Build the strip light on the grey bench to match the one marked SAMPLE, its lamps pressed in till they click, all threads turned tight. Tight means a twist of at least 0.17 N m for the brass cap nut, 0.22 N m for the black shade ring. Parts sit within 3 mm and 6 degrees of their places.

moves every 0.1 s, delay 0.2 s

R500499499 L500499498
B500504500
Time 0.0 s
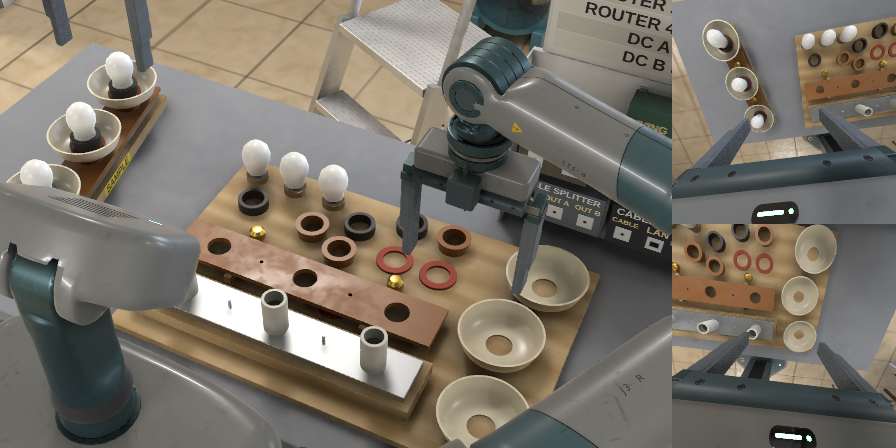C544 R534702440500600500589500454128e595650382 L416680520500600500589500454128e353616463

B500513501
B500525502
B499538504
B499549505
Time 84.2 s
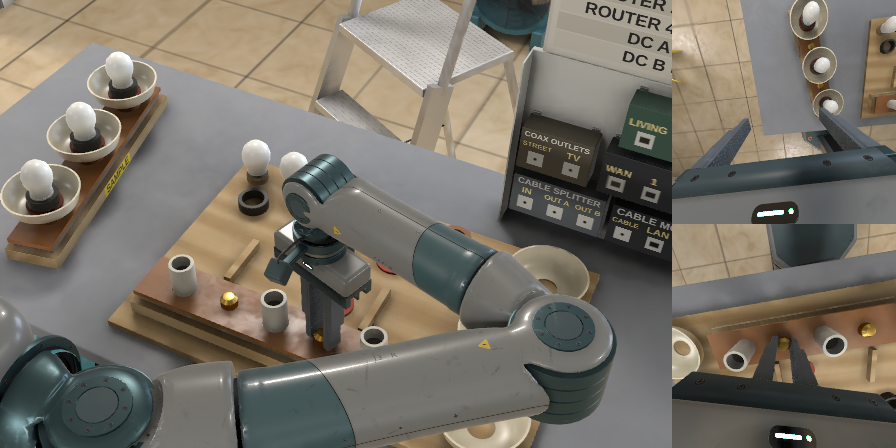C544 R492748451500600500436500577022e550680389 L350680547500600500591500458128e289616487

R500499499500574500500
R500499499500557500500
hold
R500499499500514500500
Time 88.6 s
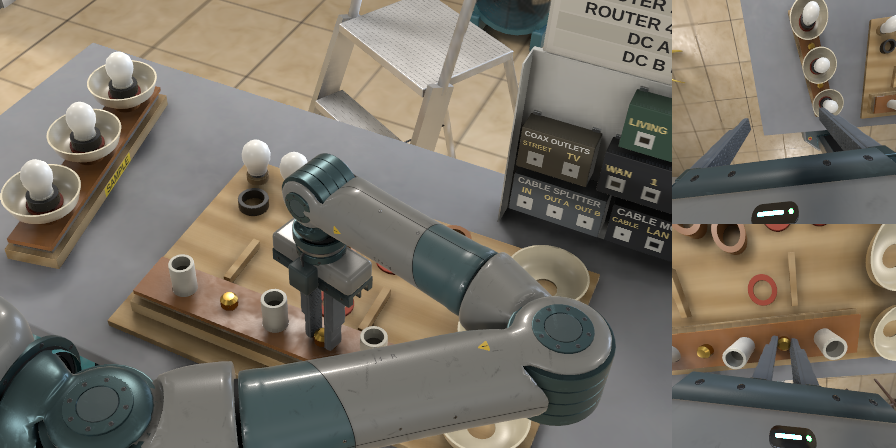C544 R492748451500600500576500435024e550681389 L350680547500600500591500458128e289616487

R499500499500576500500
R499500499500576500500
R499500499500576500500
R499499499500575500500e500500501
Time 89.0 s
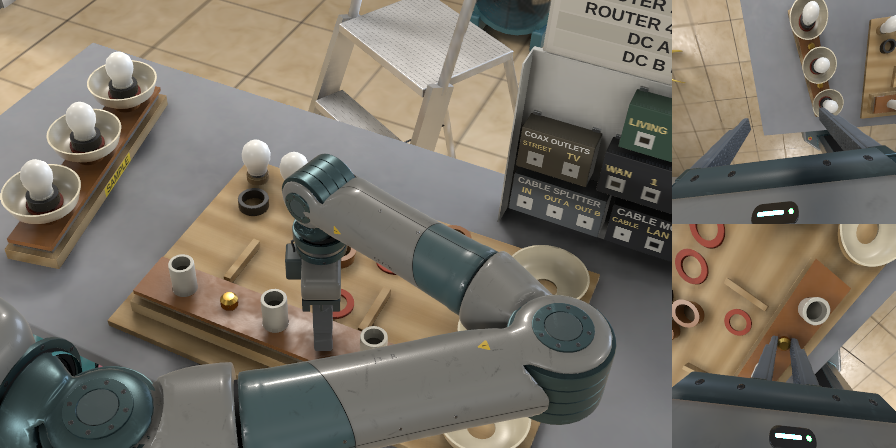C544 R492748451500600500490500401024e550680389 L350680547500600500591500458128e289616487

R499500499500575500500
R499500499500576500500
R499500499500576500500e500499501
R499500499500576500500
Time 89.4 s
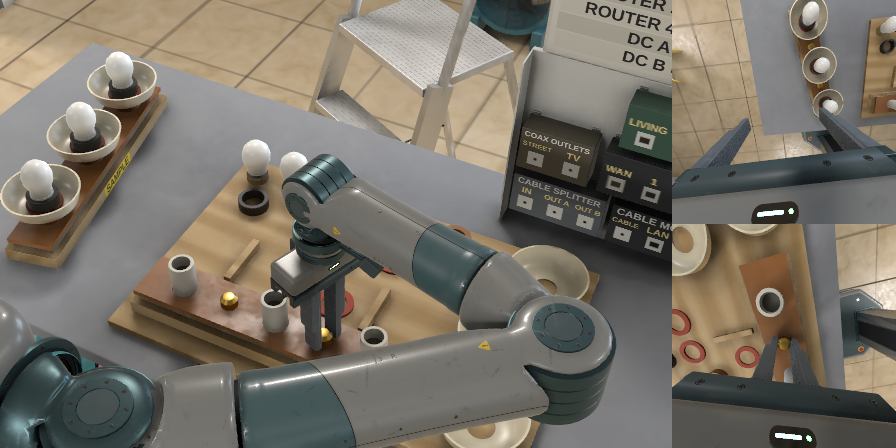C544 R492748451500600500419500442024e550681389 L350680547500600500591500458128e289616487

R500500499500576500500
R500500499500576500500e499498502
R500500499500576500500
R500500500500576500500
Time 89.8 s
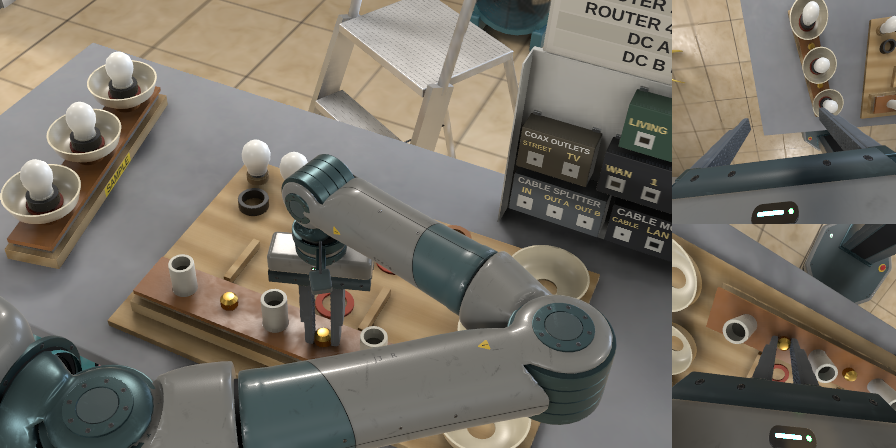C544 R492748451500600500403500524024e550680389 L350680547500600500591500458128e289616487

R500500500500576500500
R500500499500576500500e499499502
R500500499500576500500
R500500499500574500500
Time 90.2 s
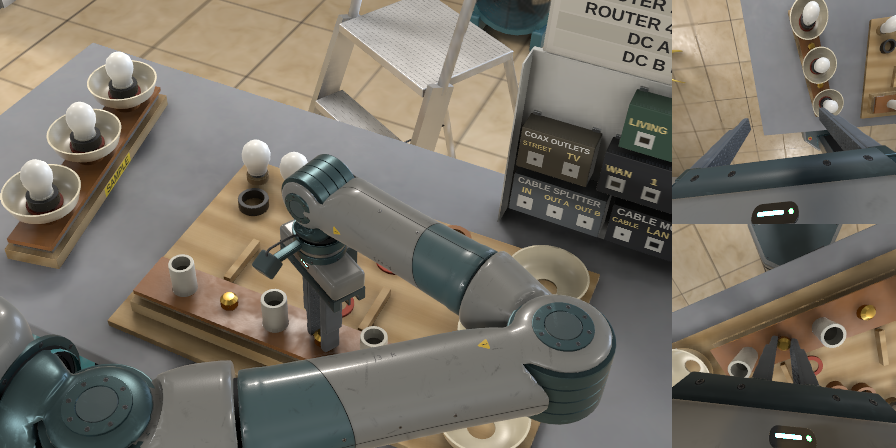C544 R492748451500600500454500589024e550680389 L350680547500600500591500458128e289616487

R500500499500557500500
hold
R500499499500514500500
hold
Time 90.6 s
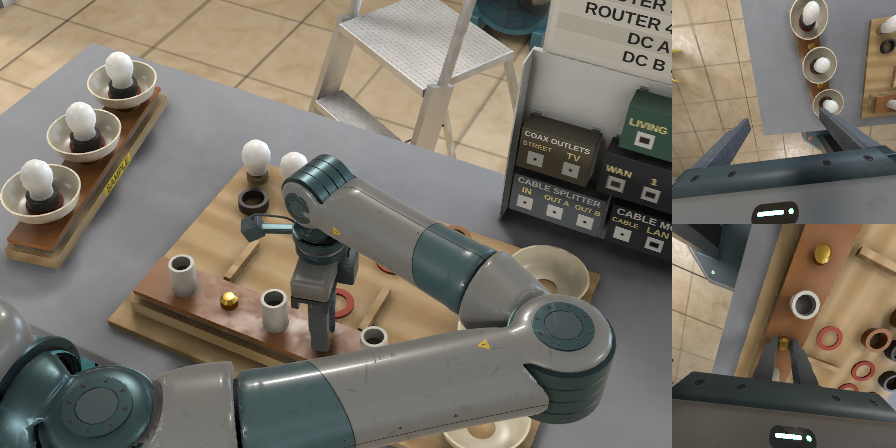C544 R492748451500600500527500596024e550680389 L350680547500600500591500458128e289616487

hold
hold
R500499499500477500510e499497502
R500499499500453500500
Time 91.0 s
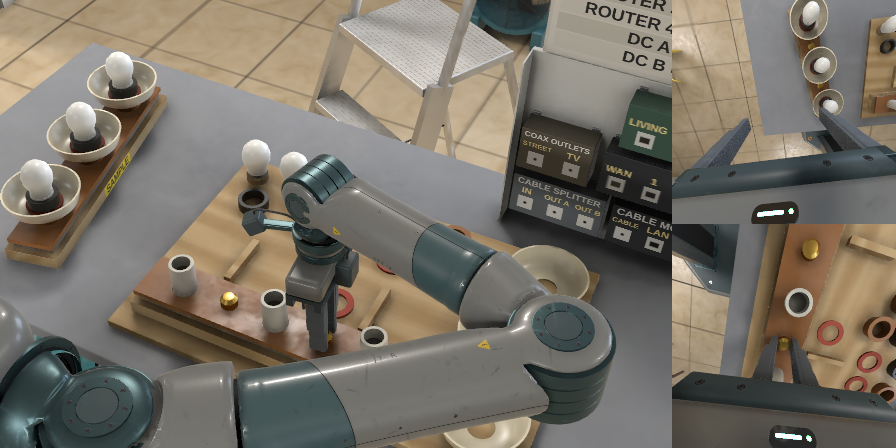C544 R492748451500600500534500594024e550680389 L350680547500600500591500458128e289616487

R500499499500435500500
R499500499500428500500
R499500499500426500500e499500503
R499499499500425500500
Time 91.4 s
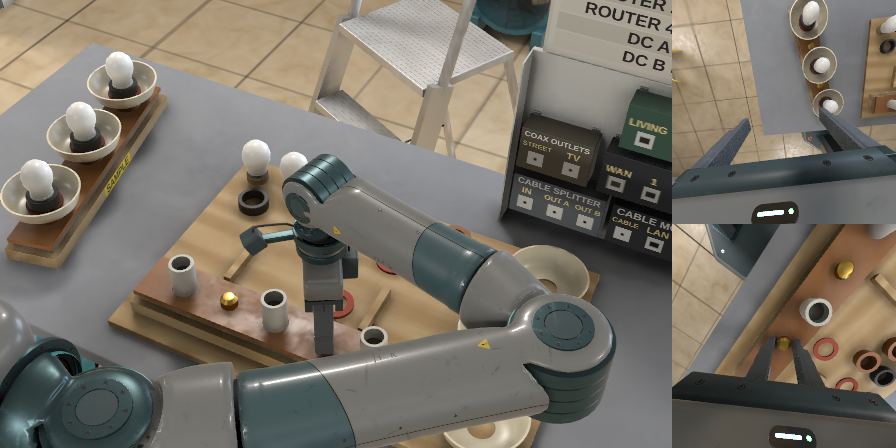C544 R492748451500600500485500599034e550680389 L350680547500600500591500458128e289616487

R500499499500424500500
R500499499500424500500
R500500499500425500500e500501501
R500499499500425501500
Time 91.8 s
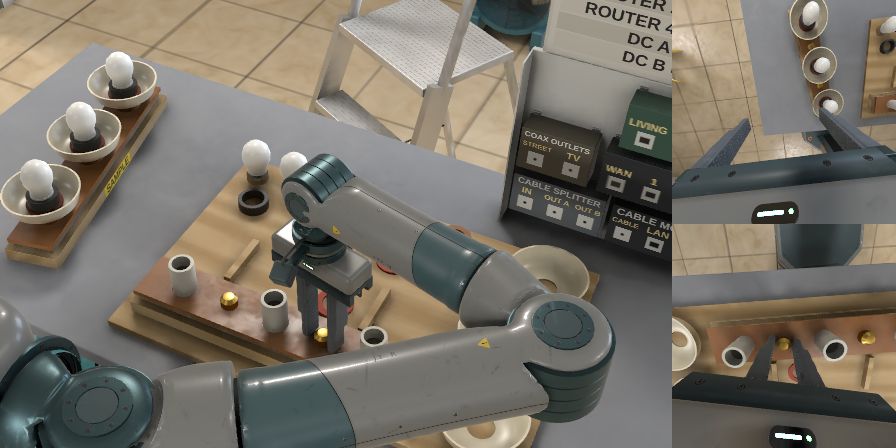C544 R492748451500600500416500554034e550680389 L350680547500600500591500458128e289616487

R499499499500425501500
R499499499500424501500e500500500 Le502501502
R499500499501424500500
R500499499501425500500
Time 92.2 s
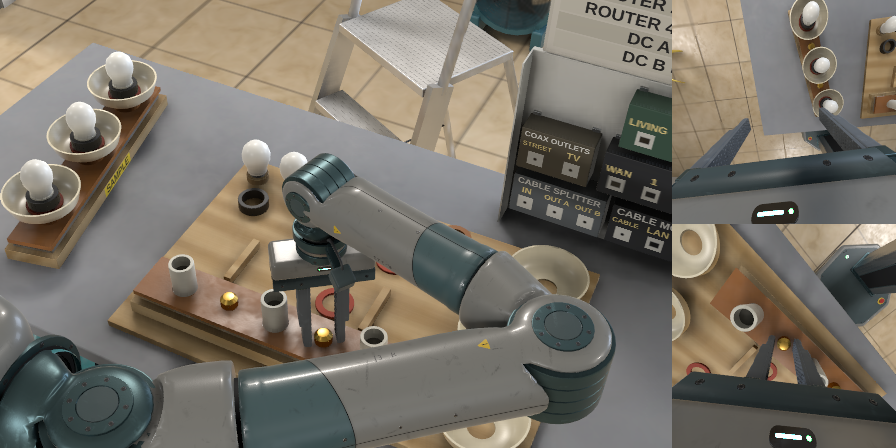C544 R492748451500600499404500473034e550681389 L350680547500600500591500458128e289616487

R500499499500425500500e500500501
R500499499500425500500
R500499500500425500500
R500499500500425500500e499500503
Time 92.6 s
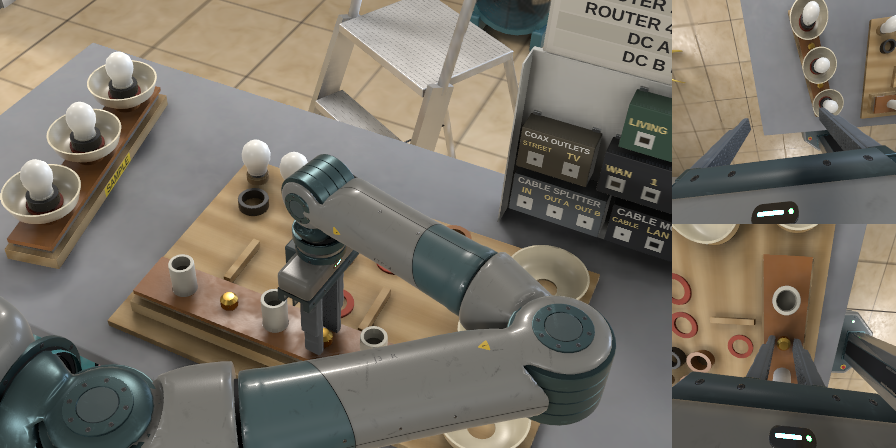C544 R492748451500600500457500410034e550681389 L350680547500600500591500458128e289616487

R500500499500424500500
R499500499500424500500
R499500499500424500500
R500499499500425500500e499500502
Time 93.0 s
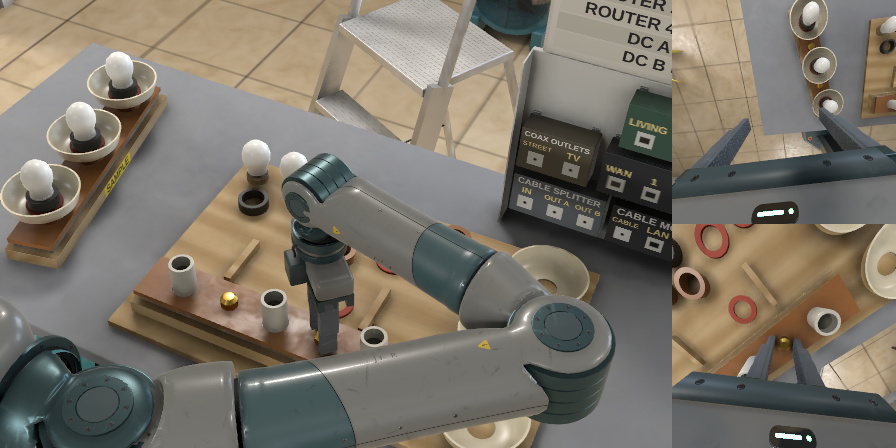C544 R492748451500600500539500408034e550681389 L350680547500600500591500458128e289616487

R500499499500425500500
R500499499500425500500
R500499499500425500500e499500502
R500499499500435500500
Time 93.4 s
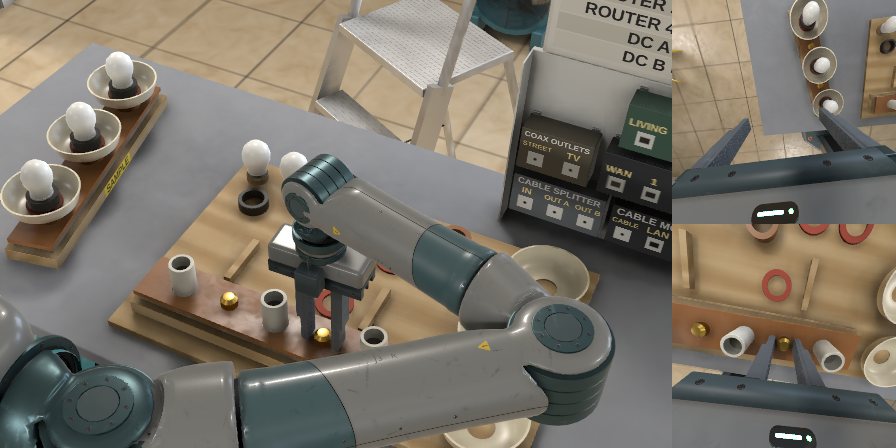C544 R492749451500600500595500469034e550681389 L350680547500600500591500458128e289616487

R500499499500449500478
R499499499500484500500
R500499499500522500500e499500502
R500499499500551500500
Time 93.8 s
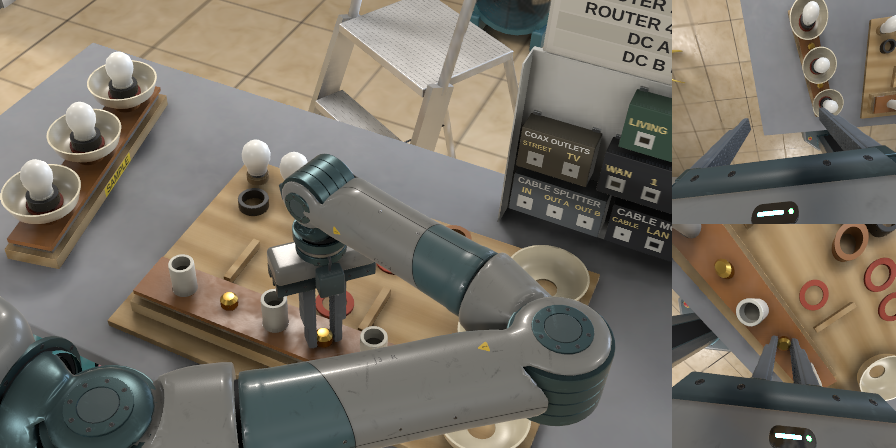C544 R492748451500600500595500532024e550681389 L350680547500600500591500458128e289616487

R500499499500566500500
R500499499500571500500e499498501
R500499499500572499500 Le503500501
R500499499500573499500
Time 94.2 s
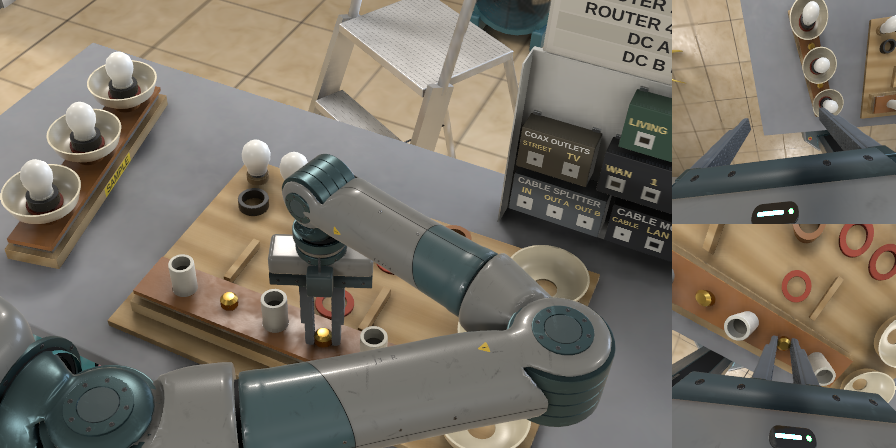C544 R492748451500600500599500485024e550682389 L350680547500600500591500458128e289616487

R500499499500573499500
R500499499500573500500
R500499499500572500500
R500499499500572500500e499500502
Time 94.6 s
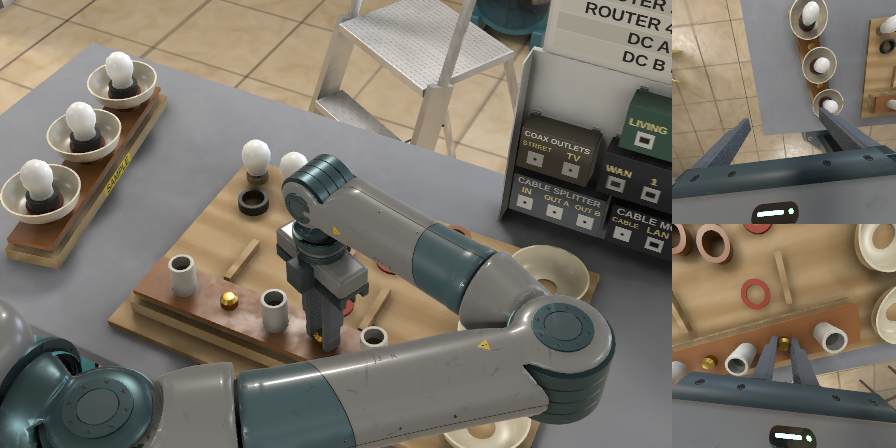C544 R492749451500600500557500418024e550681389 L350680547500600500591500458128e289616487

R500499499500573500500
R500499499500573500500
R500499499500573500500e500498502 Le502501502
R500499499500573500500
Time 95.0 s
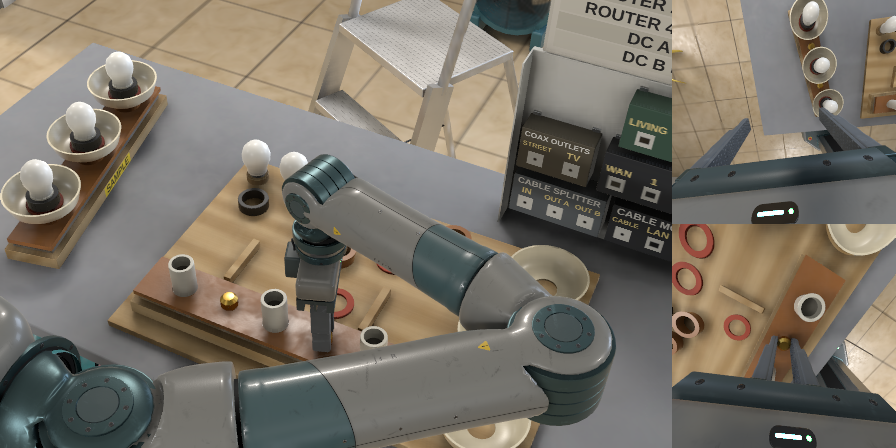C544 R492749451500600500479500402024e550681389 L350680547500600500591500458128e289616487

R499499499500573500500
R500499499500572500500e499500502
R500499499500572500500
R500499499500572500500e499498502
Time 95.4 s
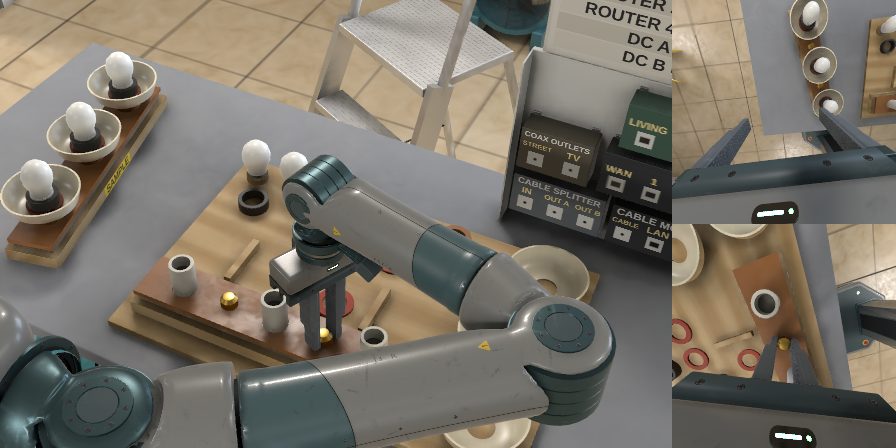C544 R492749451500600500414500449024e550681389 L350680547500600500591500458128e289616487

R500499499500573500500
R500499499500573500500
R500499499500572500500e500499501
R500499499500562500500
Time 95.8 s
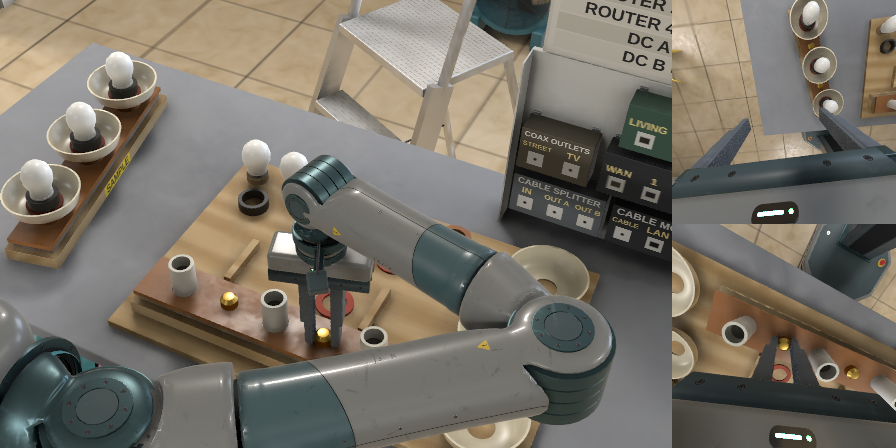C544 R492749451500600500404500528024e550680389 L350680547500600500591500458128e289616487

R500499499500550500500
R500499499500539500500
R500499499500534500500
R500499499500532500500e499497502
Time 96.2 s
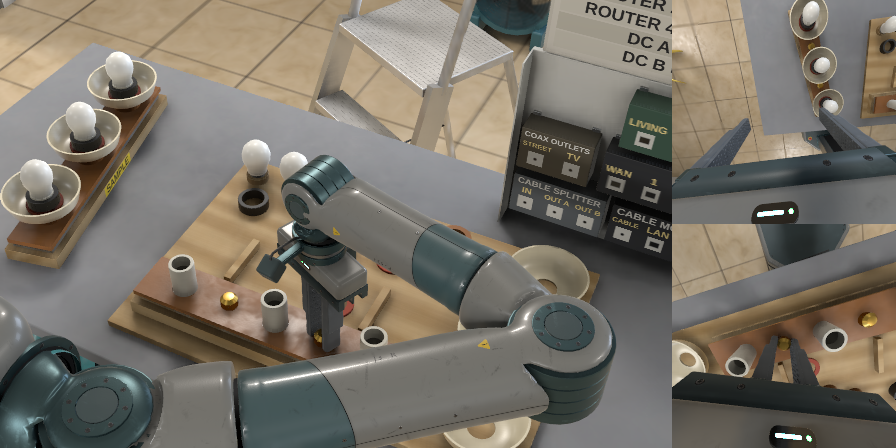C544 R492749451500600500442500582024e550680389 L350680547500600500591500458128e289616487

R500499499500531500500
R500499499500531500500
R500499499500530500500
R500499499500526500500
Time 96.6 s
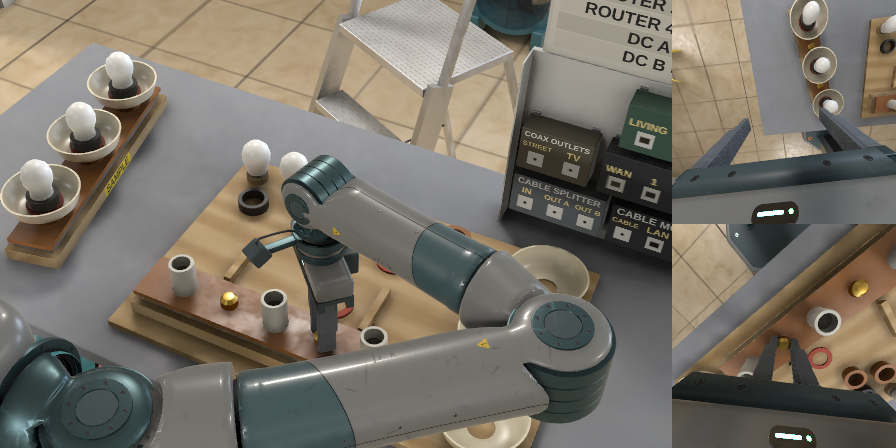C544 R492749451500600500471500596024e550680389 L350680547500600500591500458128e289616487

R500499499500520500500
R500499499500493500500
hold
hold
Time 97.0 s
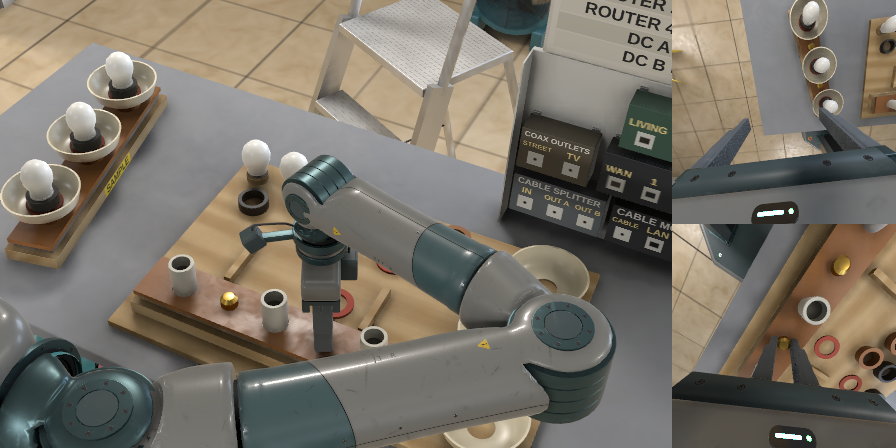C544 R492749451500600500500500600024e550680389 L350680547500600500591500458128e289616487

hold
hold
R499499499500506500500
R499499499500513500500
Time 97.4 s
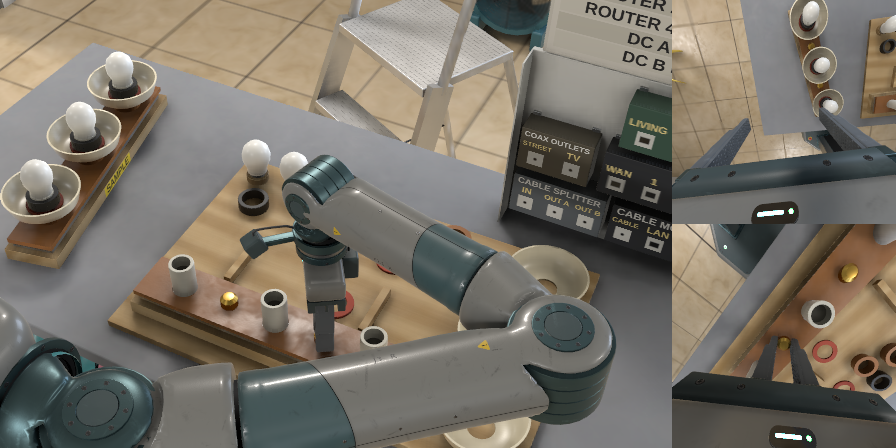C544 R492749451500600500489500599024e550680389 L350680547500600500591500458128e289616487

R499499499500519500500
R499499499500521500500
R500499499500517500500
R500499499500511500500
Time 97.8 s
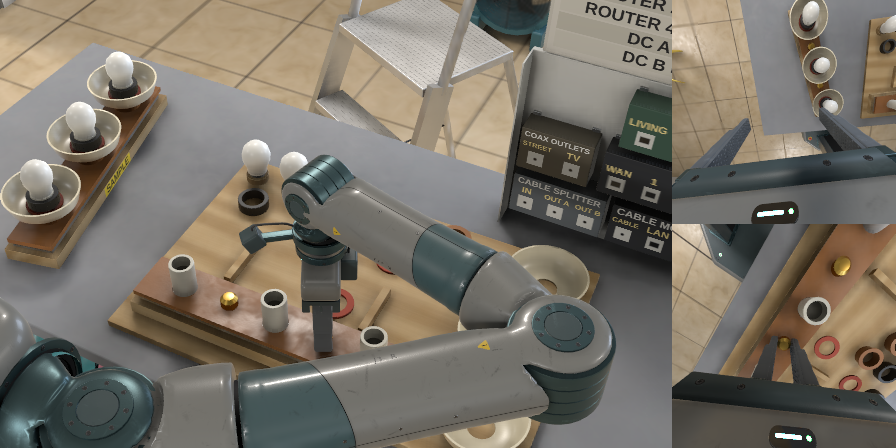C544 R492749451500600500503500600024e550680389 L350680547500600500591500458128e289616487

R500499499500506500500
hold
hold
hold
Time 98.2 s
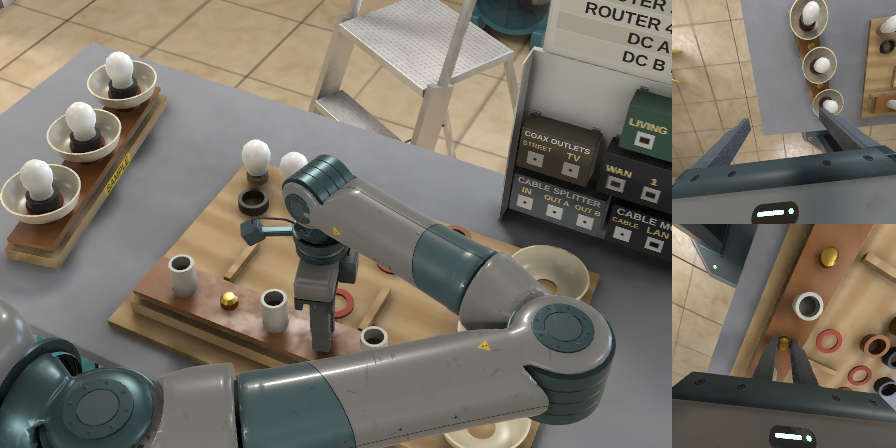C544 R492749451500600500515500599023e550681389 L350680547500600500591500458128e289616487

R500499499500507500500e499497502
R500499499500514500500
R500499499500519500500
R499499499500520500500
R499499499500517500500
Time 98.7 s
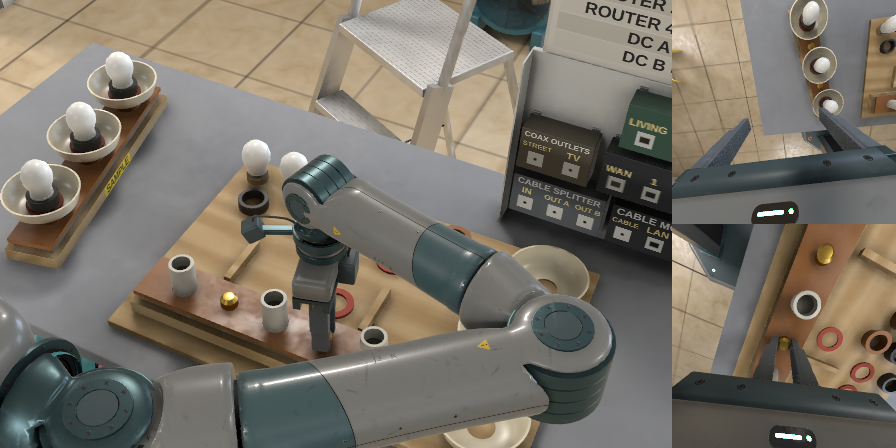C544 R492749451500600500522500598023e550680389 L350680547500600500591500458128e289616487

R499499499500512500500
hold
hold
hold
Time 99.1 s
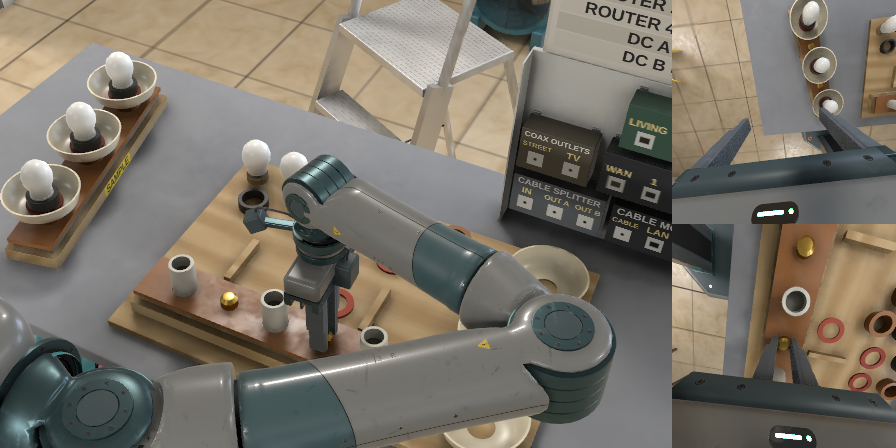C544 R492749451500600500540500592023e550680389 L350680547500600500591500458128e289616487

hold
R500499499500501500513
hold
hold
hold
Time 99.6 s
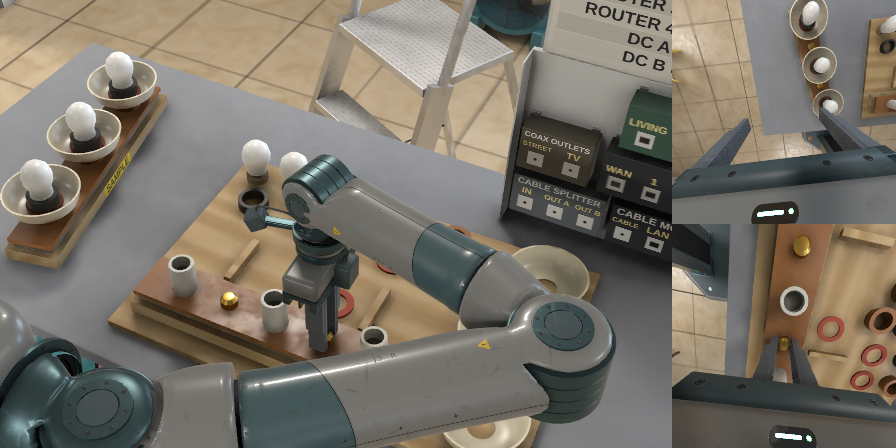C544 R492749451500600500542500591033e550680389 L350680547500600500591500458128e289616487

R500499499500498500500
R499495499500486500500
R500490500500471500500
R501484501501454500503e499493501
R504482504501441500507e499492501
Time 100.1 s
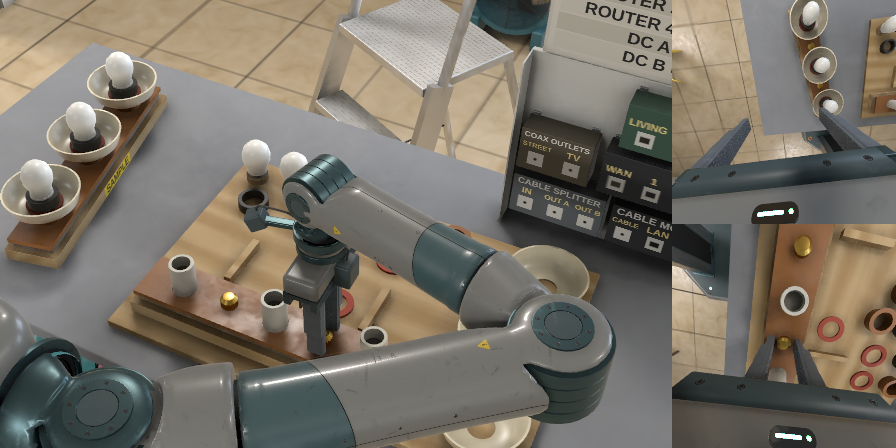C544 R492748451500600500539500592035e550680389 L350680547500600500591500458128e289616487

R510484510500436500500e499494503
R516488517500435500500e498496506
R522492525500437500503e498497508
R527495531500439500500
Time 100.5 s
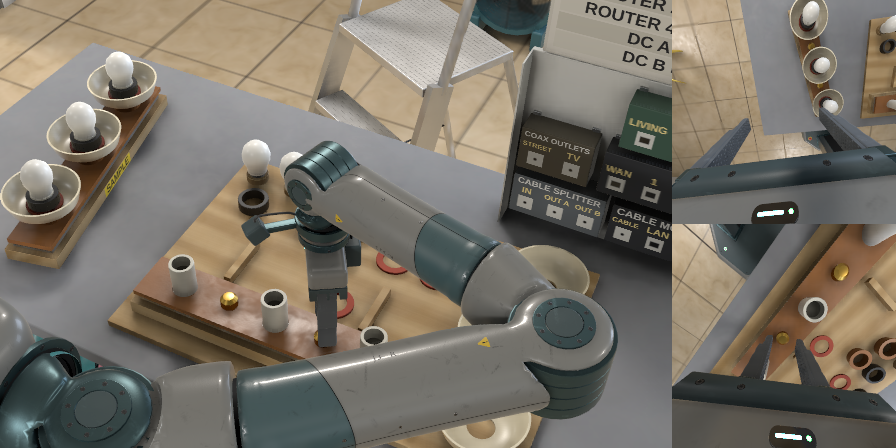C544 R493743452500600500482500598042e550678389 L350680547500600500591500458128e289616487

R531497534501441500505
R534499536501442500500
R535501537501442500500
R535502538501442499504
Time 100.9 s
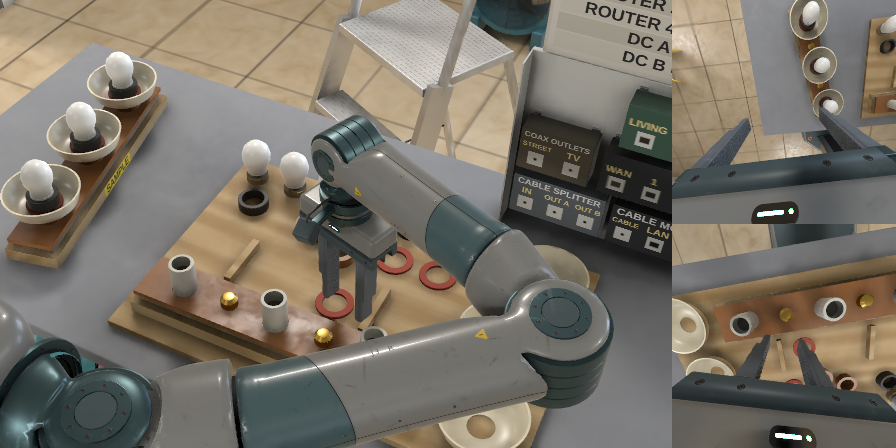C544 R500741460500600500428500570051e549677392 L350680547500600500591500458128e289616487

R535503539501442499500
R535504538501442499503e494502521
R535505538501442500500
R535505538501442500500
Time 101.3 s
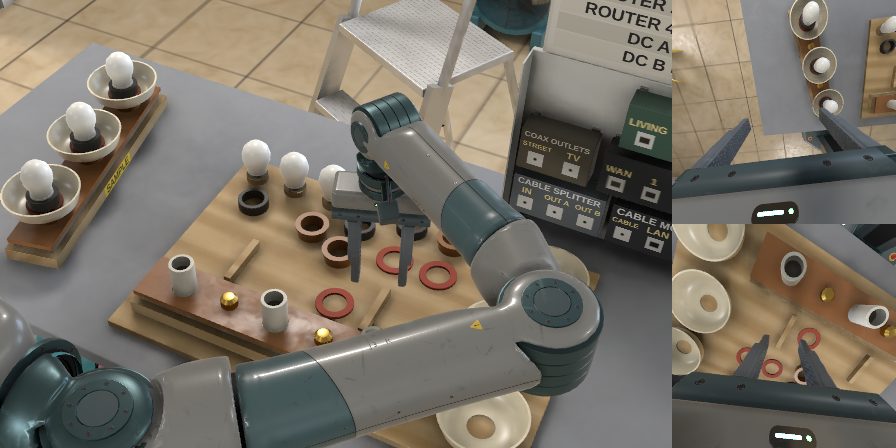C544 R513742474499600500400499504054e548679397 L350680547500600500591500458128e289616487

R535506538501442500504
R534507538501442499500
R534507538501442499500
R532507536501441499505
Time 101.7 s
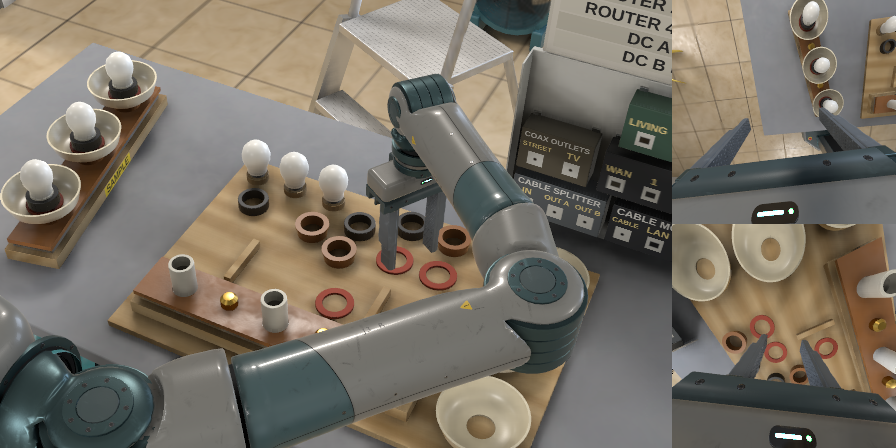C544 R524744487499600499418499442061e546680405 L350680547500600500591500458128e289616487

R530506532501440499500
R527506528501441499500
R522506523501443500500
R517505519501449500500
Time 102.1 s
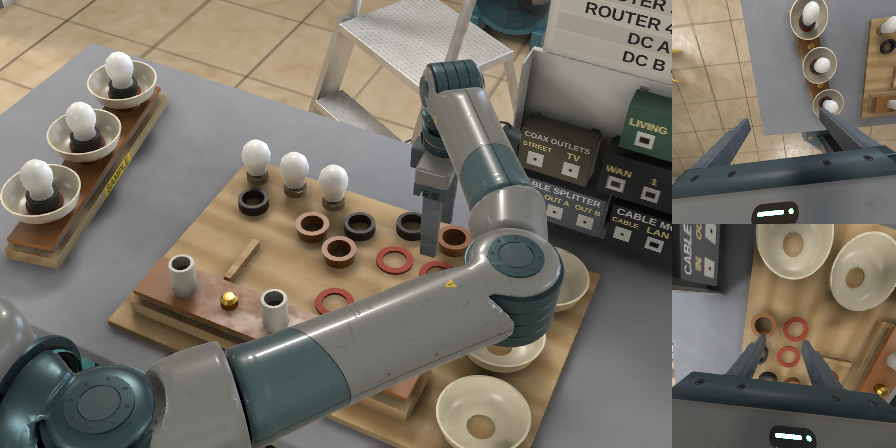C544 R535746499499600499471499404066e542682414 L350680547500600500591500458128e289616487

R511503512501462500500
R506501507501476499500
R503500503501487499500
hold
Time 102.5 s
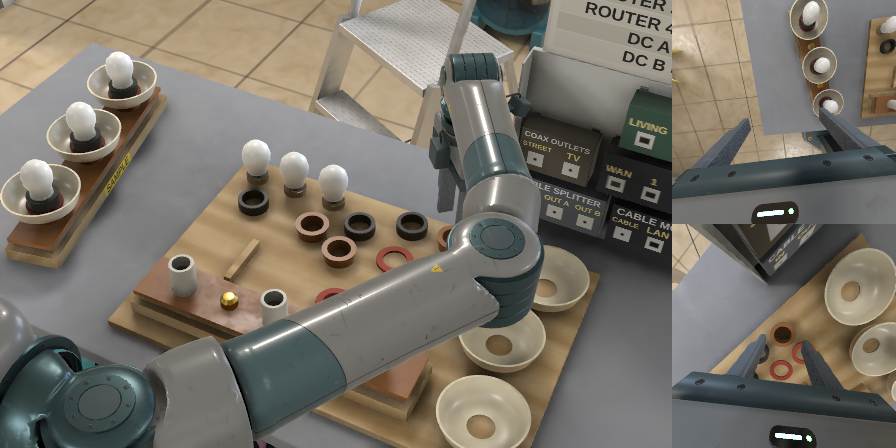C544 R541748506499600499528499404066e538683421 L350680547500600500591500458128e289616487

hold
hold
hold
R499507498
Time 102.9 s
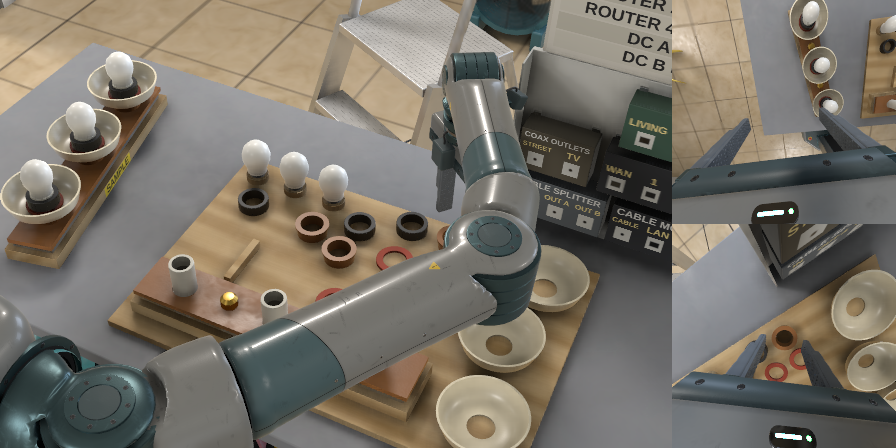C544 R542749507500600500539500408066e538683422 L350680547500600500591500458128e289616487

R500515497
R500524497
R500527498
R499523499
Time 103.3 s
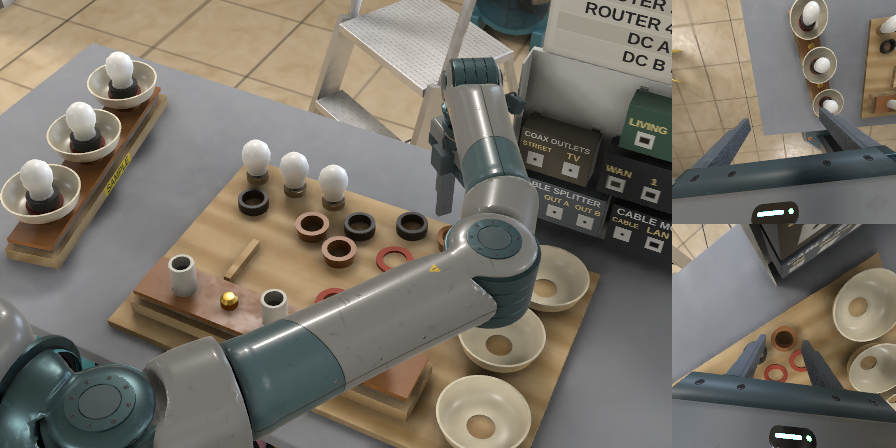C544 R542752507500600500539500408066e538684421 L350680547500600500591500458128e289616487

R499515499
hold
R500502498500500500473
hold
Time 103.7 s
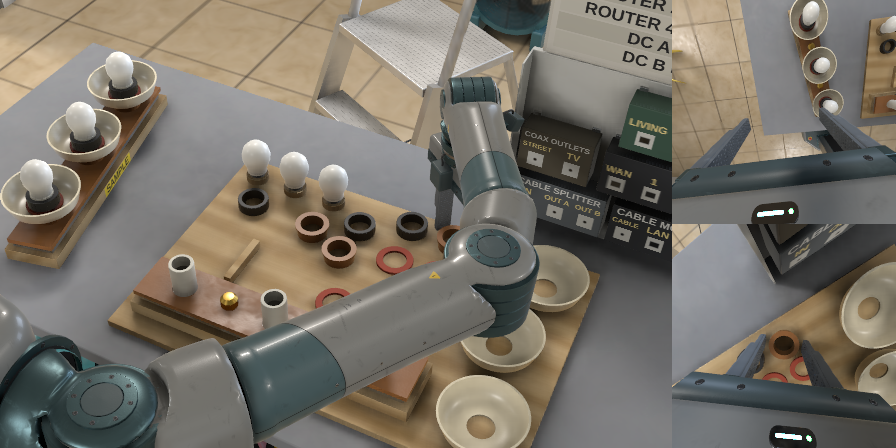C544 R542758507500600500539500408066e538688421 L350680547500600500591500458128e289616487

hold
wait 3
R499492499
R499483498
R496467493
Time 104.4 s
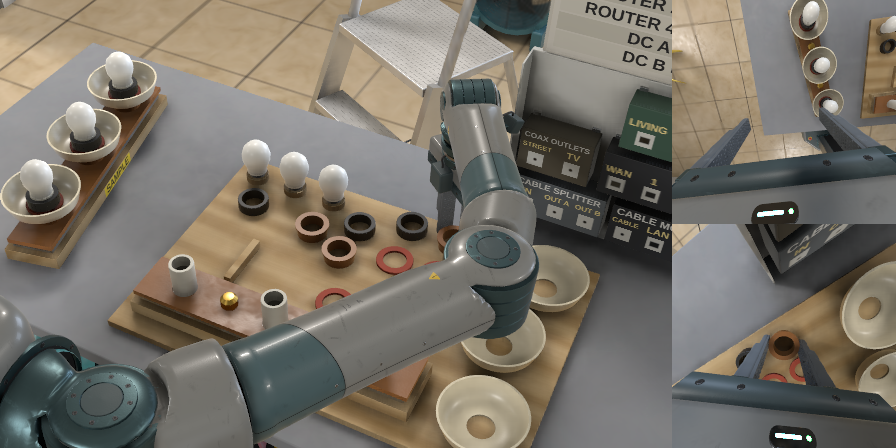C544 R542759506500600500539500408053e538688421 L350680547500600500591500458128e289616487

R492455485e507476488 Le503501503
R484448471
R478448457
R471456444
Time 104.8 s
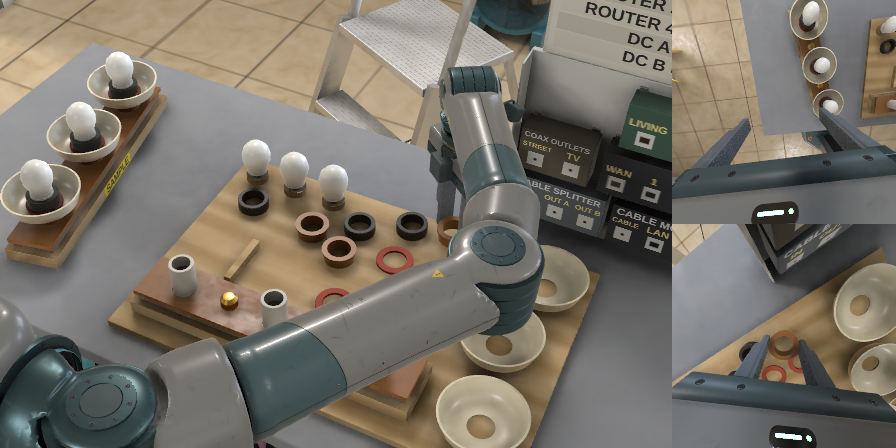C544 R541751505500600500539500408053e539684419 L350680548500600500591500458128e289616487

R467464435
R464474429
R462481426
R461488425e513495446
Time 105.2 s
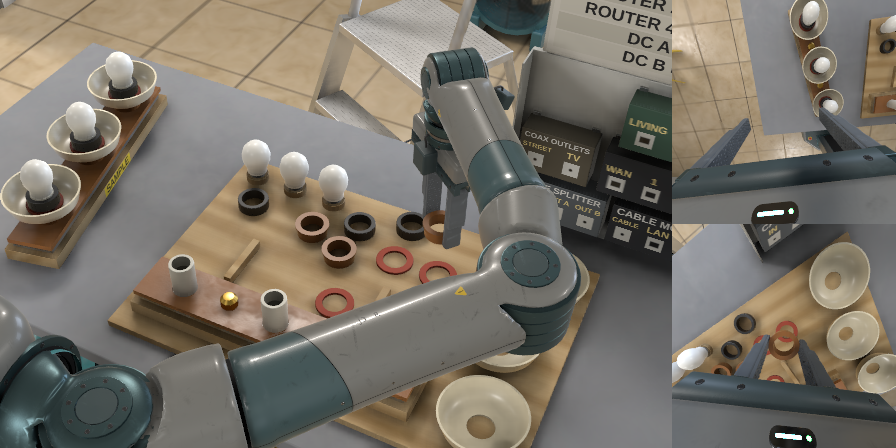C544 R533736489501600501539500408053e545677405 L350680547500600500591500458128e289616487

R461494425
R462500427
R464504431
R470507442
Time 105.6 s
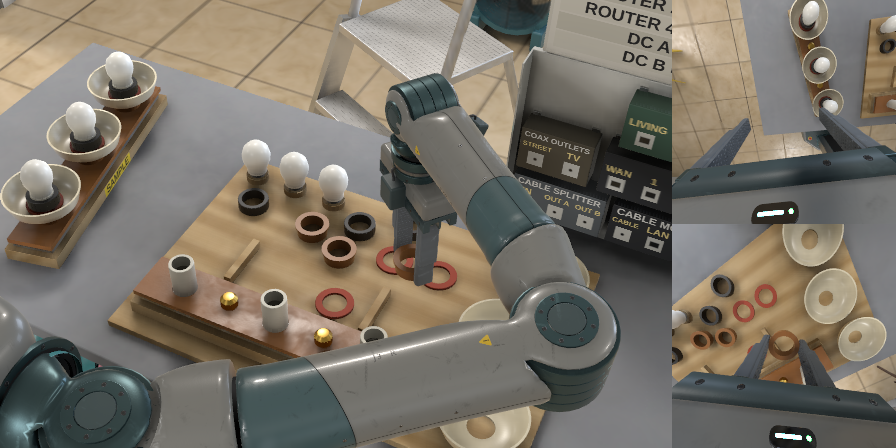C544 R521731466501600501539501408053e550675386 L350680547500600500591500458128e289617487

R477508455
R485506471
R491504484
hold
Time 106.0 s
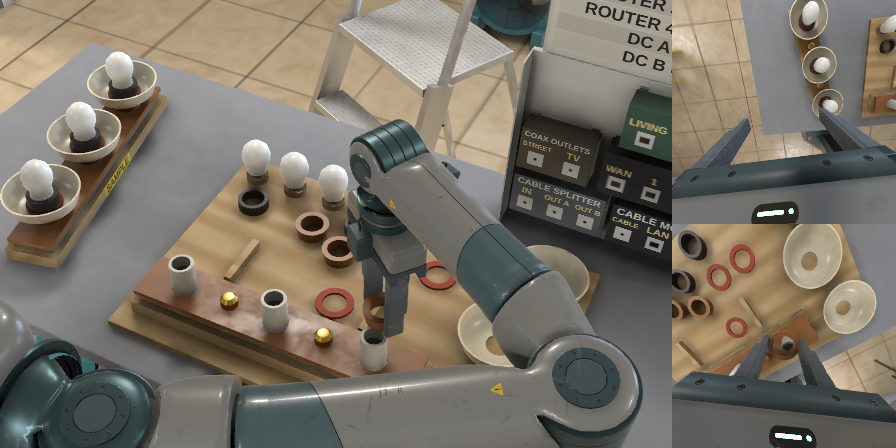C544 R511733446501600500539500408053e552677373 L350680547500600500591500458128e289617487

hold
hold
R499499498
hold
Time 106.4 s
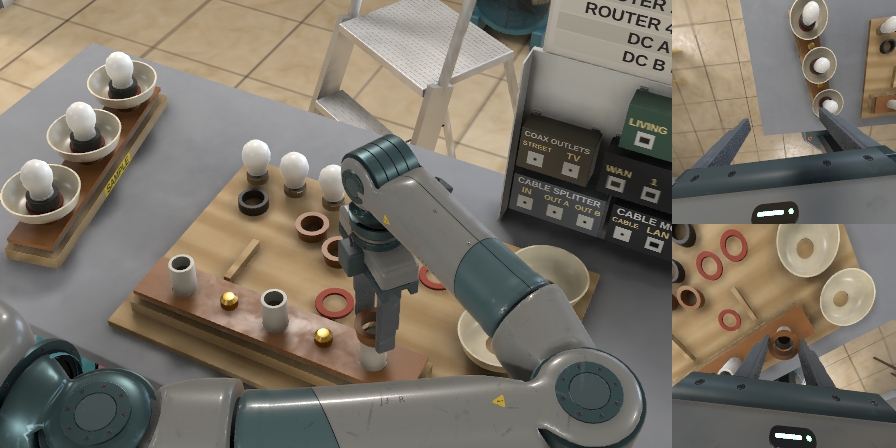C544 R509735443500600500539500408053e552677370 L350680547500600500591500458128e289617487

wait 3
R500500499
R500501499
R499503499
R499505499
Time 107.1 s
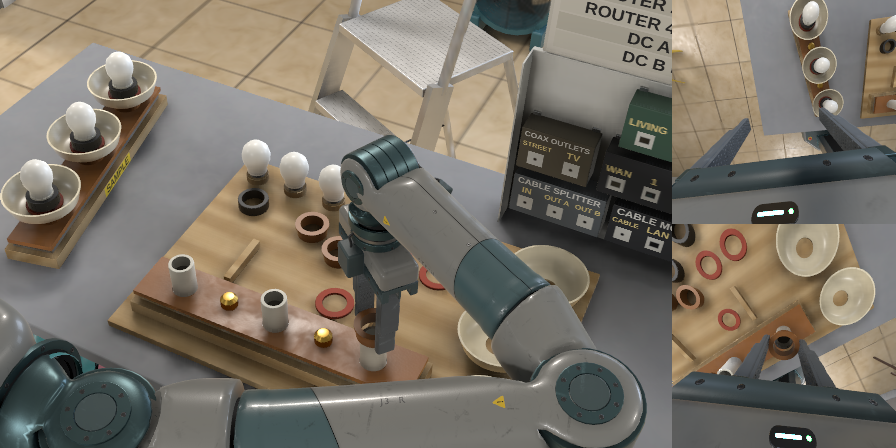C544 R509735442500600500539500408053e552677370 L350680547500600500591500458128e289617487

R499506499
R499507500
R499507499
R500509499
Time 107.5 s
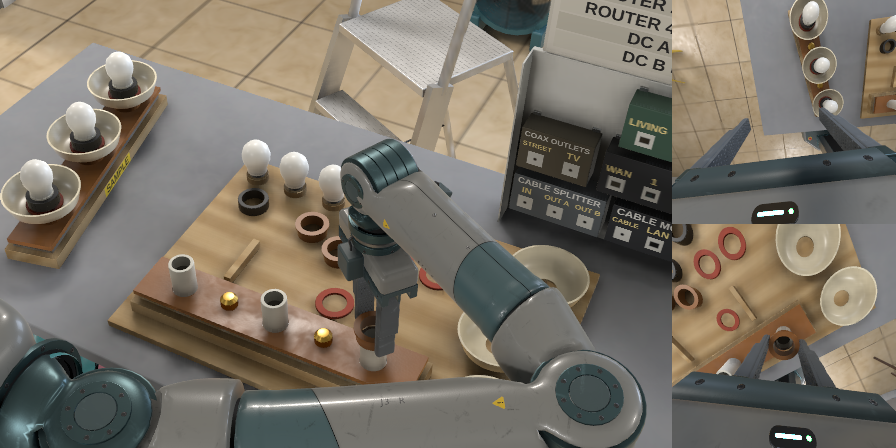C544 R509736442500600499539500408053e552678370 L350680547500600500591500458128e289617487

R500499500
hold
R500497500
R499497499
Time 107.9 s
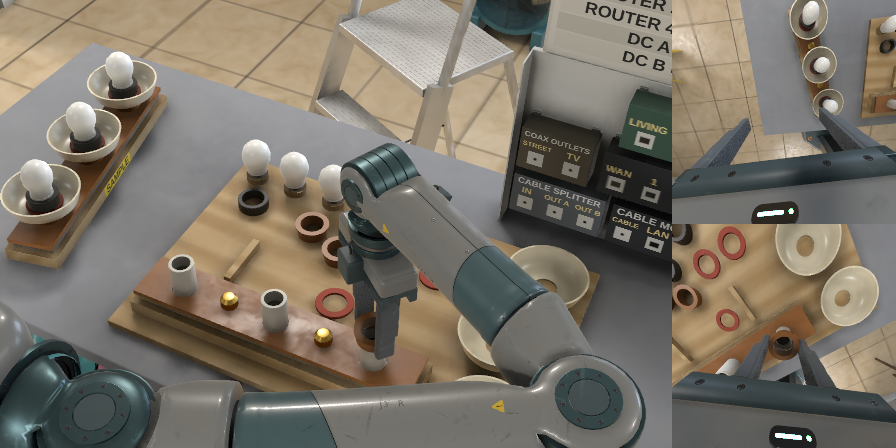C544 R509737442500600500539500408053e552678370 L350680547500600500591500458128e289617487

hold
hold
R499498499
R500496500
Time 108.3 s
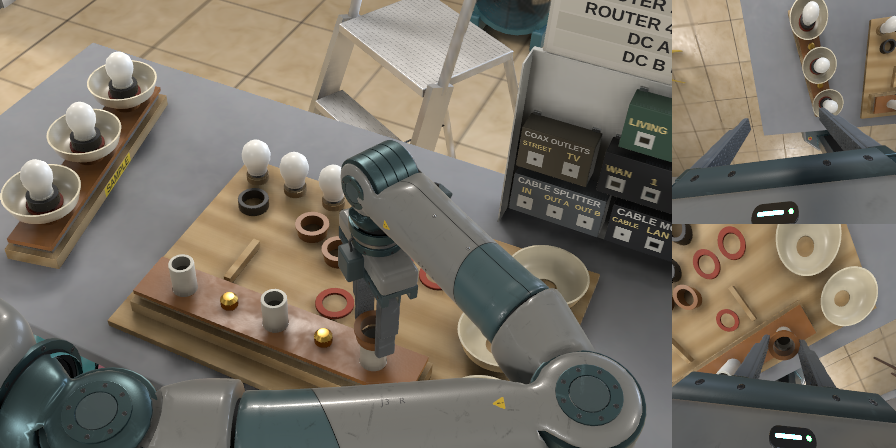C544 R509736442500600500539500408053e552678370 L350680547500600500591500458128e289617487

R499495500
hold
R498498499
R499502499
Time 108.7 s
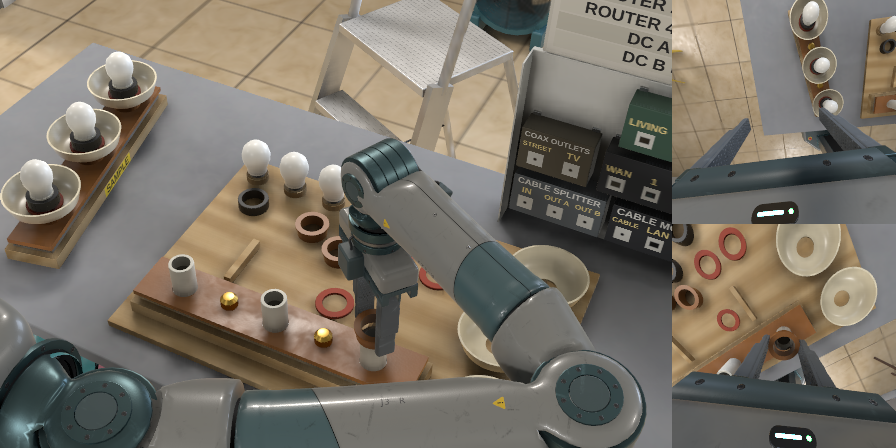C544 R509736443500600500539500408053e552678370 L350680547500600500591500458128e289617487

R499504499
R499506499
R499506499
R499507499
